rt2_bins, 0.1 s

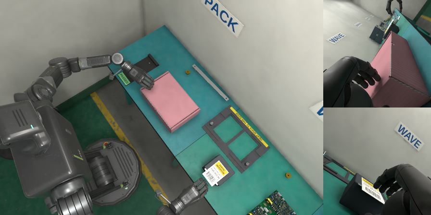R 474 -382 89, 70 11 -70, 70 11 71, 48, tips 15 15 125, 21 78 125, 5 78 125, -13 79 121, -28 81 110. L 501 222 81, 47 -37 -80, -12 87 -48, 48, tips 15 -16 124, 21 -79 125, 4 -78 125, -12 -79 122, -27 -80 110. Base. Camera 288 -314 1244, 18 30 -94, 88 -47 1

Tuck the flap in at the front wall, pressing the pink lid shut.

0 128 126 128 128 127 127 127 128 128 128 128 128 128 128 128 128 128 128 128 128 128 128 128 128 128 128 128 128 133 128 128 128 128 128 128 128 128 128 128 128 128 128 128 128 128 128 128
